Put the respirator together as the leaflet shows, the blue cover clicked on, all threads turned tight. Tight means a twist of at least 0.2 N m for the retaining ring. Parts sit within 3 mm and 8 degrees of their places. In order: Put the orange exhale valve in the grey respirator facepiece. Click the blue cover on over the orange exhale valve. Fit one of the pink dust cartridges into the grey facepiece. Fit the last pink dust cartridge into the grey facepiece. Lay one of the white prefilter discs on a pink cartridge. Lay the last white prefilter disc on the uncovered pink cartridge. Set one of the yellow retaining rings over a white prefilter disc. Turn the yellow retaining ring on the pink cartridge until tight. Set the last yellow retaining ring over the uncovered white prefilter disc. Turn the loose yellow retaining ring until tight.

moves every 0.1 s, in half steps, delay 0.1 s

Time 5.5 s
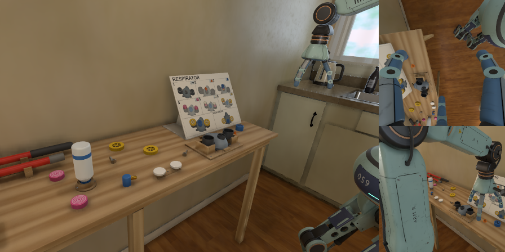C522 R624535474500600501509501400142t500418647i571541647m429541647e679444413

hold
B501501499
B504503495
B508507489
B513511484
B517515478
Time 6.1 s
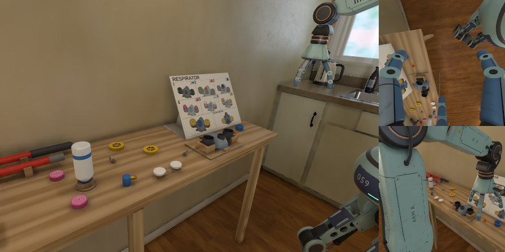C522 R624535473500600500507500400142t500418647i571541647m429541647e678444412

B521517473
B525520469
B529523465
B532526460
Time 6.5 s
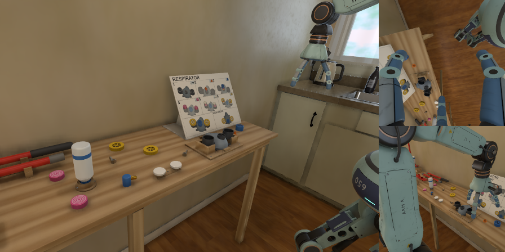C522 R620535470500600500499500400142t500418647i571541647m429541647e669444404

B535528457
B537530454
B540531451
B542533447
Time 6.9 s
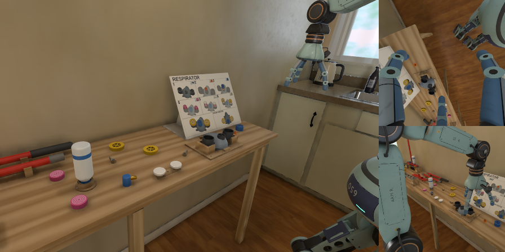C522 R613535465500600500487500401142t500418647i571541647m429541647e654444394

B544534445
B546535443
B547536443
B547536443
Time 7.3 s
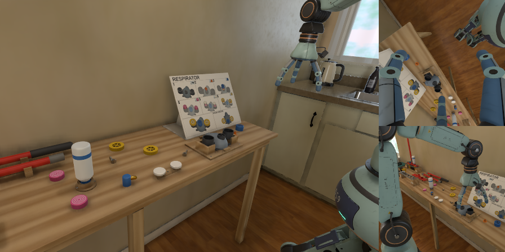C522 R605535460500600501470500404142t500418647i571541647m429541647e633444383

B547537442
B546536442
B546536442
B546535444
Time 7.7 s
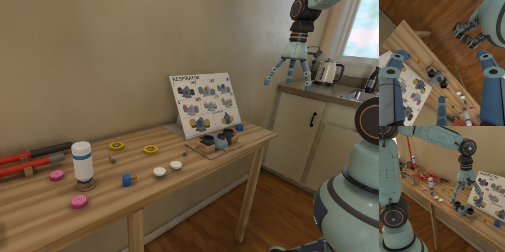C522 R594535457500600501454501411142t500418647i571541647m429541647e609444376

B544534447
B542533449
B539531450
B536529454
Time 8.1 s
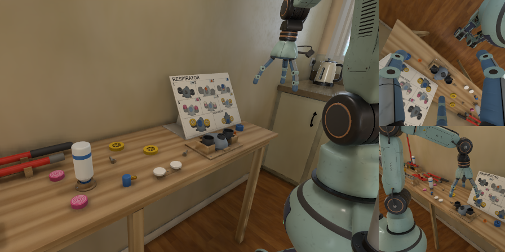C522 R584535456500600500440500420142t500418647i571541647m429541647e586444374

B533526458
B530524463
B527521467
B523519471
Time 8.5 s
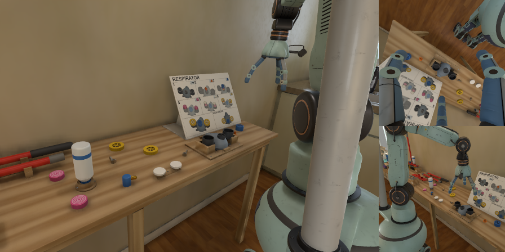C522 R577535456500600500431501428142t500418647i571541647m429541647e568444374

B519516476
B514512481
B510509487
B506506492
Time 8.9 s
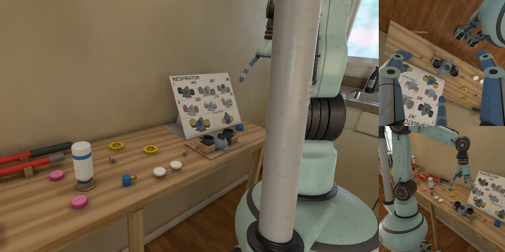C522 R572535456501600500425501434142t500418647i571541647m429541647e557444376

hold
hold
hold
hold
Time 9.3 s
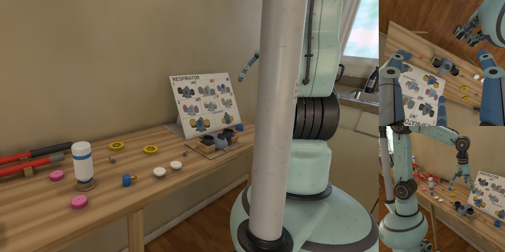C522 R571535456501600500424501435142t500418647i571541647m429541647e555444376

hold
R498522516500506500500t500507500i494497500m506497500
R499548536500512500500t500512500i490494500m510494500
R497570552500516500500t500511500i490494500m510494500
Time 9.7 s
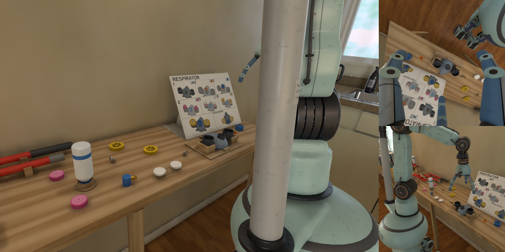C522 R571536457500600500423501436142t500419647i570540647m430540647e555445378

R497580560500520500500t500509499i491495499m509495499
R497584562500522500500t500506500i491495500m509495500
R497584562502522500500t500505500i490495500m510495500
R495584562502520500500t500505500i490494500m510494500
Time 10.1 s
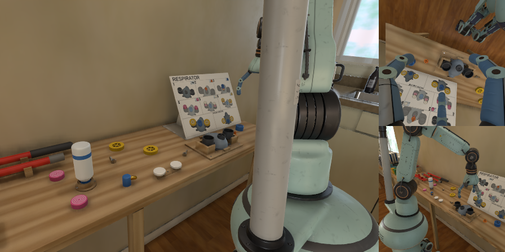C522 R571553470500600499415500447116t500433647i557533647m443533647e558449396

R495584562502520500500t500507500i490494500m510494500
R497584562502522500500t500508500i490494500m510494500
R497584560502522500500t500508500i490494500m510494500
R497590558502522500500t500508500i490494500m510494500
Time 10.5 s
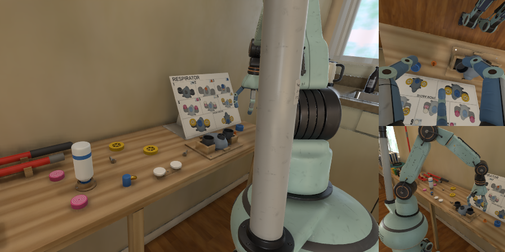C522 R570571483500600499408500461093t500441647i545526647m455526647e559458415

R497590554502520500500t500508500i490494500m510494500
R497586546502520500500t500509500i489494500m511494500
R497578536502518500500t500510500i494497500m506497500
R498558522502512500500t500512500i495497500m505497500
